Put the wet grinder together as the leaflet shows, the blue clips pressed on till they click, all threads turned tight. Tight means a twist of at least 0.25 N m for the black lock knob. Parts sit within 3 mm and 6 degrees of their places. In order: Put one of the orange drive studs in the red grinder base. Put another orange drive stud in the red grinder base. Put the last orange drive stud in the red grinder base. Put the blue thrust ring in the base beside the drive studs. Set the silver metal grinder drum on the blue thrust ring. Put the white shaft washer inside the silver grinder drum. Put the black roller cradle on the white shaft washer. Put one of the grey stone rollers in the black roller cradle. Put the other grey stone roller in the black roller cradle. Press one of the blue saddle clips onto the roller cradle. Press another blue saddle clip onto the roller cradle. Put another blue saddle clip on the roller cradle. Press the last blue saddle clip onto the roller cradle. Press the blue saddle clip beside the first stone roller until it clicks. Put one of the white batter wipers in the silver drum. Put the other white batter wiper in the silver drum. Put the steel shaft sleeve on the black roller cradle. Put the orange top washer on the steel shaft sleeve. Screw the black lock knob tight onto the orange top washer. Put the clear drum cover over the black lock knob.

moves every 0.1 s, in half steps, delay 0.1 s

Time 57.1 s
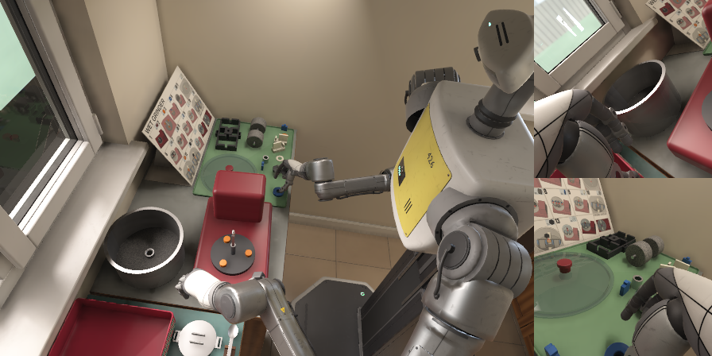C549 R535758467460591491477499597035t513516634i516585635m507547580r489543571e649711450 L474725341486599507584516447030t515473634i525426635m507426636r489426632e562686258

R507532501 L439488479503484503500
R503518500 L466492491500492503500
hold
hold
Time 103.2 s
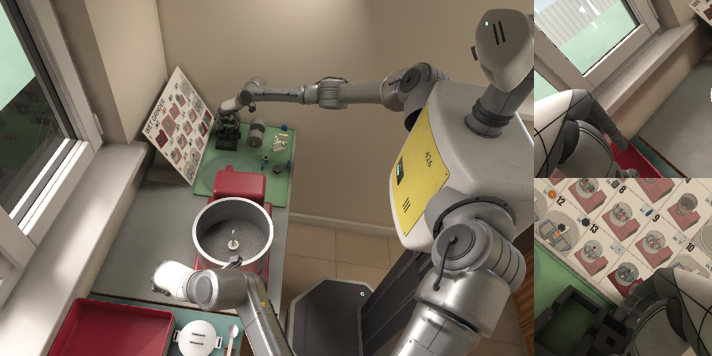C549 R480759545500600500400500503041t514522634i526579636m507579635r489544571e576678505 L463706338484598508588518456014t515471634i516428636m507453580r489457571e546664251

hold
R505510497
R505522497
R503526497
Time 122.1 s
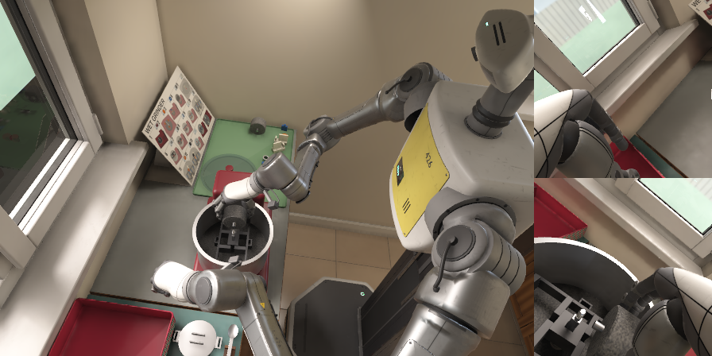C549 R496721402499600500400499505065t512510634i526591636m507591635r489547560e566696474 L463706338484598508588518456014t515471634i516428636m507453580r489457571e546664251

Rt503534494
Rt503534494
R503494505t503534494
Rt503534494
R503496505t503534494
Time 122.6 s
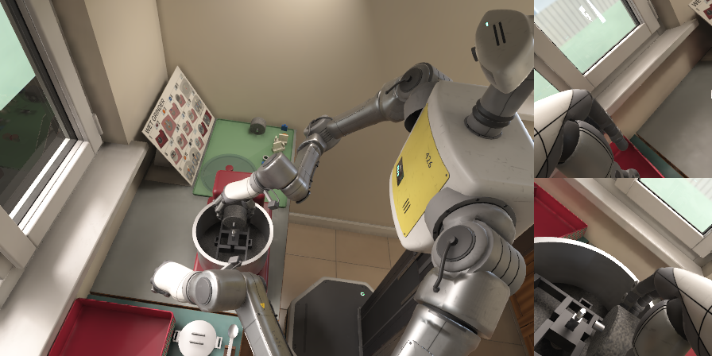C549 R496721402499600500400499505065t512510634i526591636m507591635r489547560e567697474 L463706337484598508588518456014t515471634i516428636m507453580r489457571e546664251

R503496503t503534494
Rt503534494
Rt503534494
R504500501500502500500t503534494
R504512501497502500500t503534494
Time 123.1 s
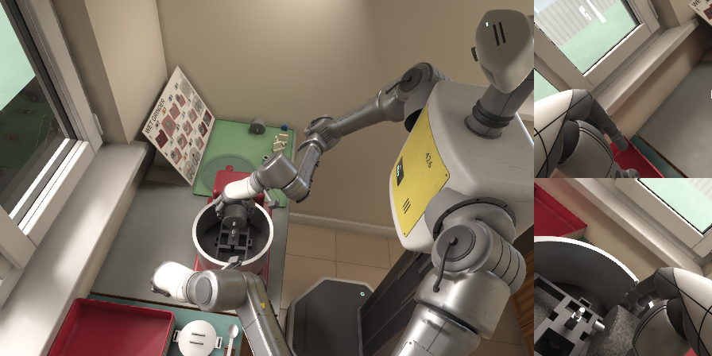C549 R496721403499600500400499505065t512510634i526591636m507591635r489547560e567697474 L463706337484598508588518456014t515471634i516428636m507453580r489457571e546664251

R504524501497502500500t503534494
R503532503t503534494
R503532503t503534494
R503530503t503534494
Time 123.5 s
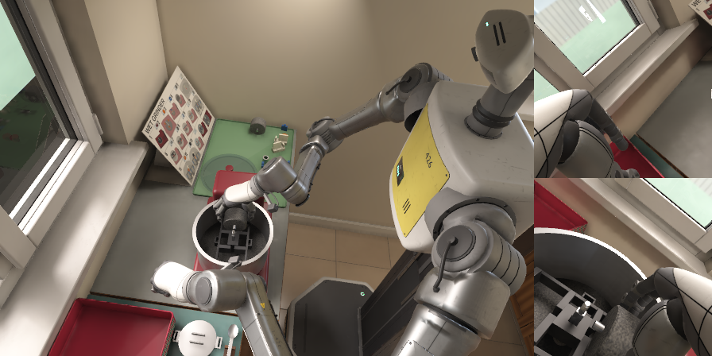C549 R496726402499600499400499506065t512510634i526591636m507591635r489547560e570698474 L463706337484598508588518456014t515471634i516428636m507453580r489457571e546664251

R503522503t503534494
R502508501t503534494
Rt503534494
Rt503534494
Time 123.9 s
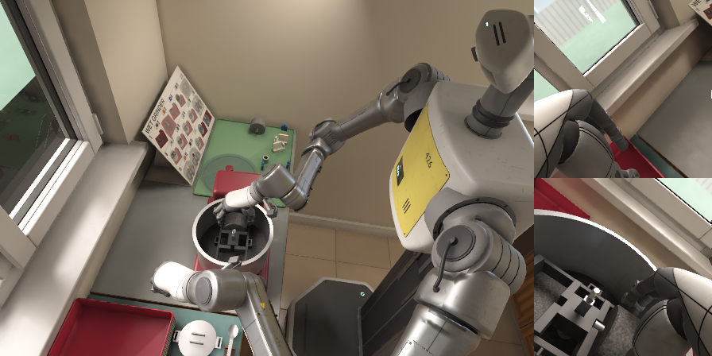C549 R496732403499600499400499506065t512510634i526591636m507591635r489547560e572700474 L463706337484598508588518456014t515471634i516428636m507453580r489457571e546664251

Rt503534494
R503498500t501519498i499491499m499491498
Rt500502500i500499500m500499500
R503496503t500499500i500501500m500501500
hold
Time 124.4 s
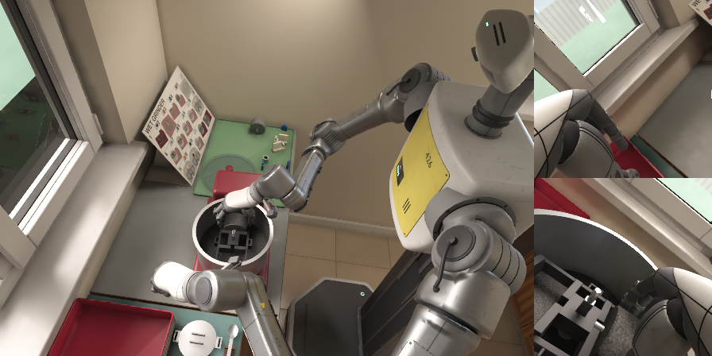C549 R496732402499600499400499506066t512509634i526591636m507591635r489547560e572700473 L463706337484598508588518456014t515471634i516428636m507453580r489457571e546664251

Rt500498500i500502500m500502500
Rt499496500i500504500m500504500r500498504
R502488501t499494500i500507500m500507500r500497507e490494502
R502464501i500507500m500506500r500497507e482488503
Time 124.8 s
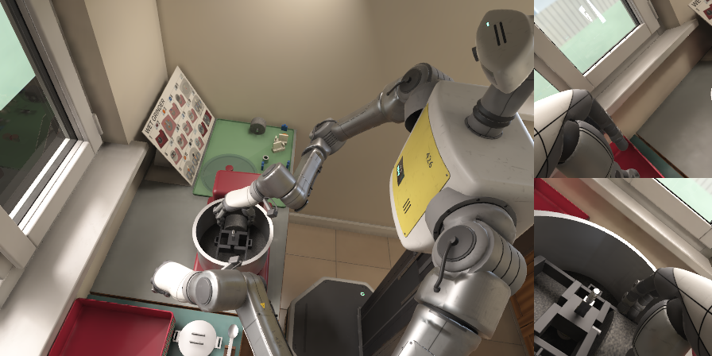C549 R496731403499600499400499506072t511506634i526594636m507595635r489546563e572700474 L463706337484598508588518456014t515471634i516428636m507453580r489457571e546664251

R503436505i500504500r500499506e475484506
R505412517i500501500r500500504e470478509
R507408542e476472527
R510420577503502500500e497468554
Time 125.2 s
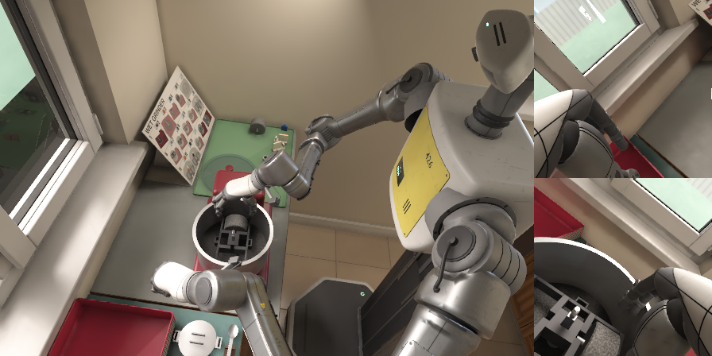C549 R497717405499600498400499506081t511503634i526600636m507599635r489544570e568697475 L463706337484598508588518456014t515471634i516428636m507453580r489457571e546664251

R514446607r500500501e524466576
R517468622503502500500e546464589
R519486626504502498500e560462592
R518498628
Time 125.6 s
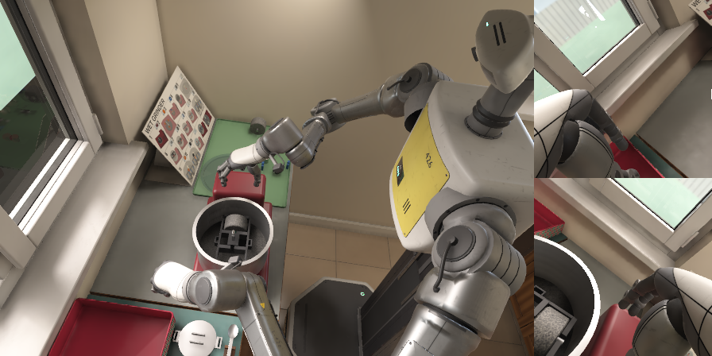C549 R499707427499600500400499507081t511502634i526600636m507599635r489544571e572690490 L463706338484598508588518456014t515471634i516428636m507453580r489457571e546664251

R516506626504500498500
R516512626504502501500
R515516625504502501500
R516522623
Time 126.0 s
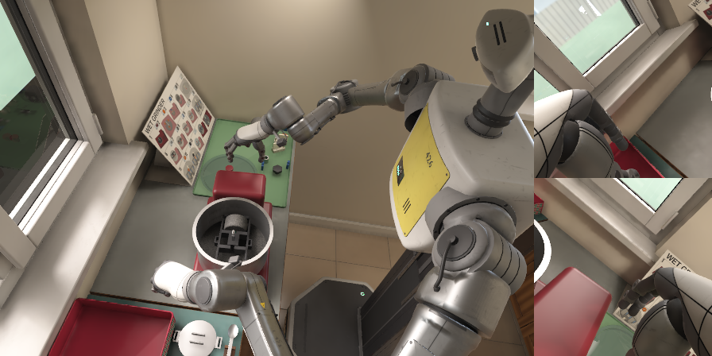C549 R502709454500600503400499508081t511502634i526600636m507599635r489544571e589681508 L463706338484598508588518456014t515471634i516428636m507453580r489457571e546664251

R516524623503502500500e575444553
R517526622506502499500
R516528621
R516532621504502501500
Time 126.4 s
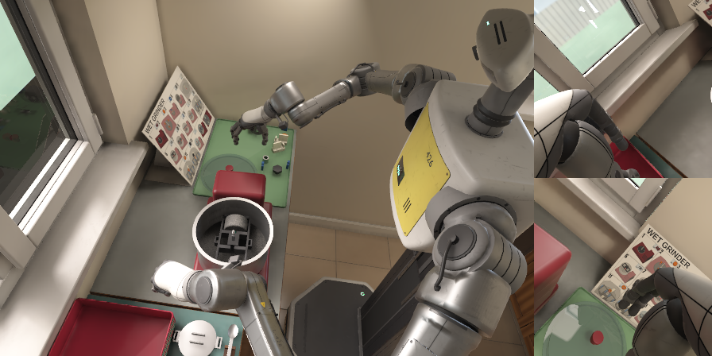C549 R505714480500600505400500509081t511502634i526600636m507599635r489544571e605670519 L463706338484598508588518456014t515471634i516428636m507453580r489457571e546664251

R516532621504502501500
R516534621504502501500
R517536619503502500500
R517538619504502498500
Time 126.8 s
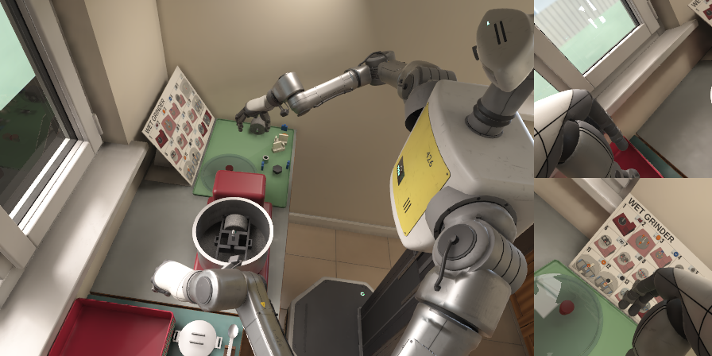C549 R508722506500600507400500509081t511502634i526600636m507599635r489544571e617661524 L463706338484598508588518456014t515471634i516428636m507453580r489457571e546664251

R515540618506502499500
R514542617
R515546615504502501500
R515548612504502501500
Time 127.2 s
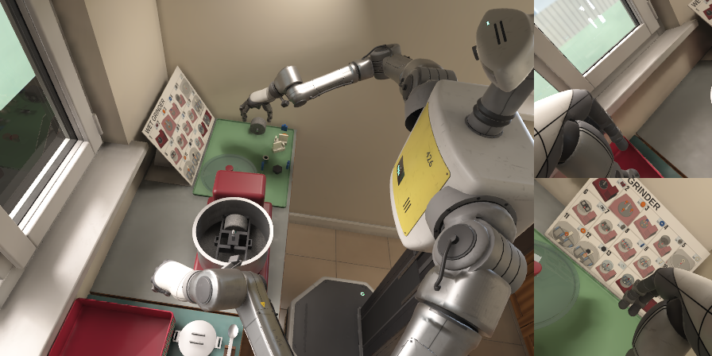C549 R511731531501600509401500510081t511502634i526600636m507599635r489544571e620655526 L463706338484598508588518456014t515471634i516428636m507453580r489457571e546664251

R515552605504502501500
R513552593504502501500
R510554570
R504548537
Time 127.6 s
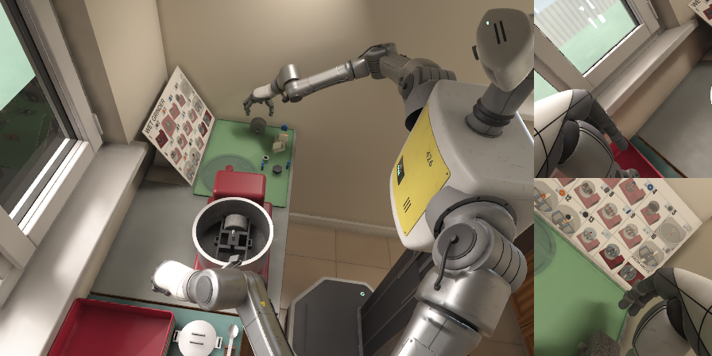C549 R513742553501599511401500511081t511502634i526600636m507599635r489544571e617655527 L463706338484598508588518456014t515471634i516428636m507453580r489457571e546664251

R502536510
R503518497
hold
hold
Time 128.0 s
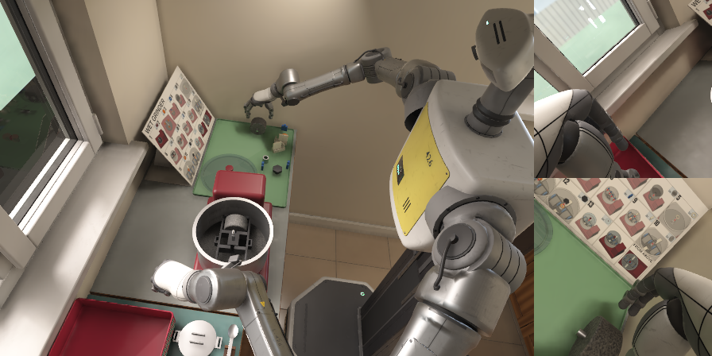C549 R514749556501599512401499512081t511502634i526600636m507599635r489544571e614659525 L463706338484598508588518456014t515471634i516428636m507453580r489457571e546664251

hold
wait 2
R499496494
hold
hold
